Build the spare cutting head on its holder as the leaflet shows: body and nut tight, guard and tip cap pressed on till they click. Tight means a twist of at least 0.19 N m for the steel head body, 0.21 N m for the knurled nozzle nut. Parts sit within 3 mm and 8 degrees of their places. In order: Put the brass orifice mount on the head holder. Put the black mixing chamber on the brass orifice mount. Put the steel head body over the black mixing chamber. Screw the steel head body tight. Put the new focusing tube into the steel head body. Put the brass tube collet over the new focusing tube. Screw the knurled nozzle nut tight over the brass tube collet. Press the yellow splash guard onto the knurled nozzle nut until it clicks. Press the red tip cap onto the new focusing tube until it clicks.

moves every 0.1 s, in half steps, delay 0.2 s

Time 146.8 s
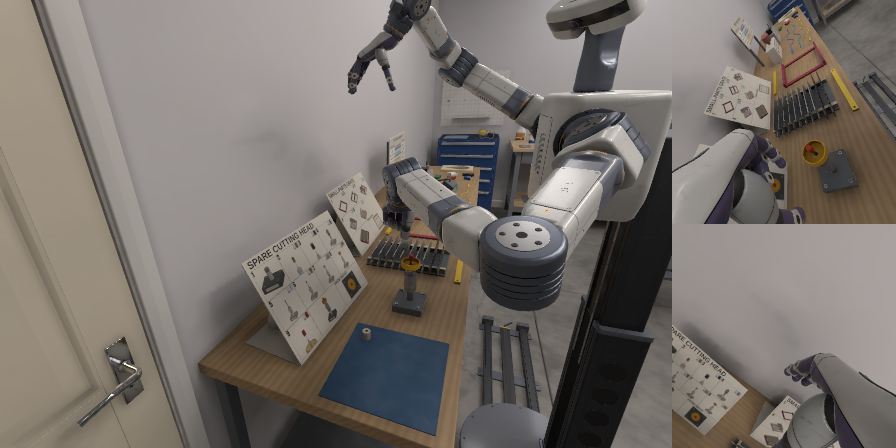C522 R527497495500600500407500537096t515488623i521606624m504606625r487607622l472604602e601484541 L542591445500600501489501401033t515486624i515420625m506456574r490460566l479460559e560555344

hold
hold
hold
hold
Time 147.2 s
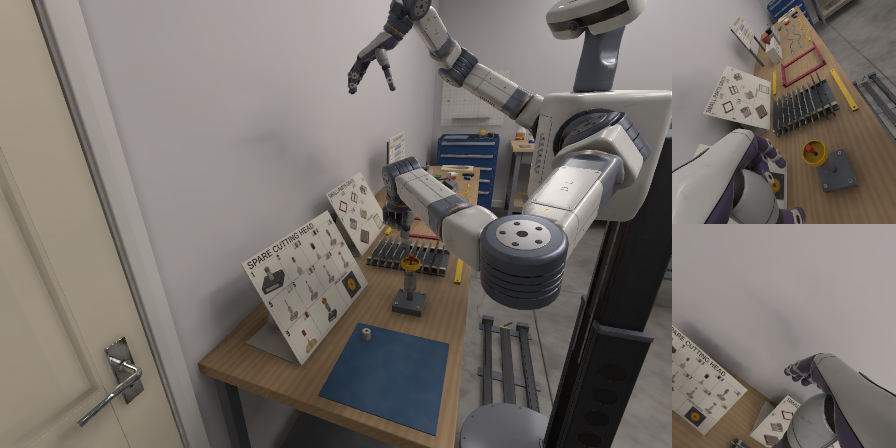C522 R527497495500600500407500537096t515488623i521606624m504606625r487607622l472604602e601484541 L541591445500600500489500401033t515486624i515420625m506456574r490460566l479460559e560555344

hold
hold
hold
hold
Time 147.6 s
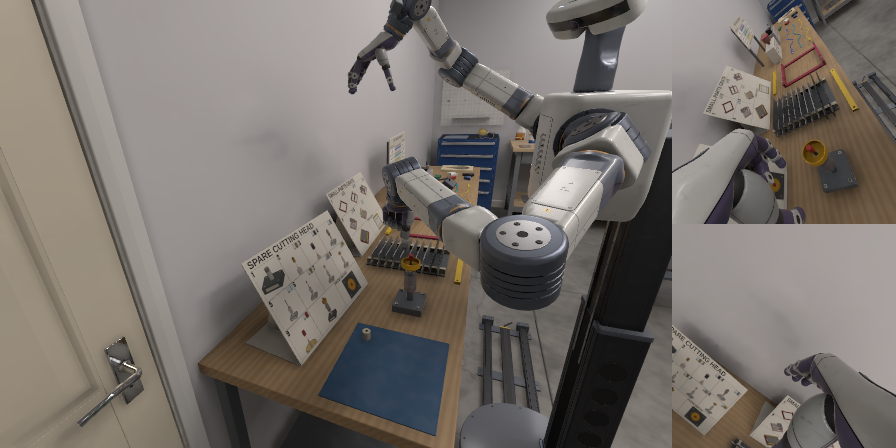C522 R527497495500600500407500537096t515488623i521606624m504606625r487607622l472604602e601484541 L542591445500600500489500401033t515486624i515420625m506456574r490460566l479460559e560555344

hold
hold
hold
hold
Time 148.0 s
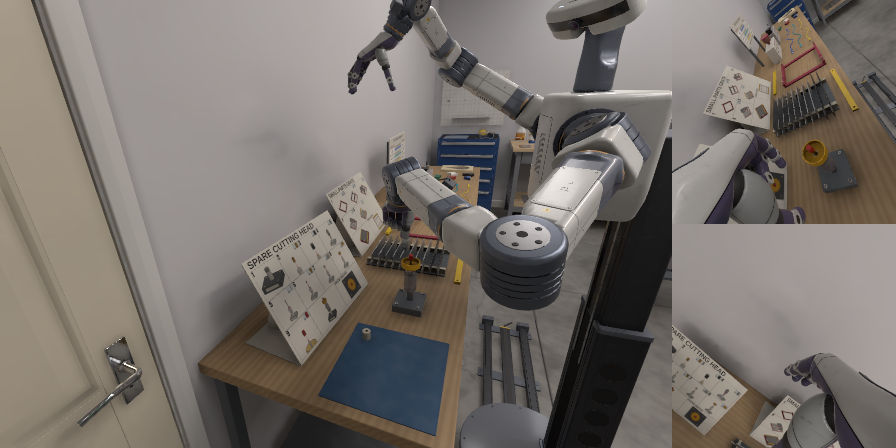C522 R527497495500600500407500537096t515488623i521606624m504606625r487607622l472604602e601484541 L542591445500600500489500401033t515486624i515420625m506456574r490460566l479460559e560555344

done
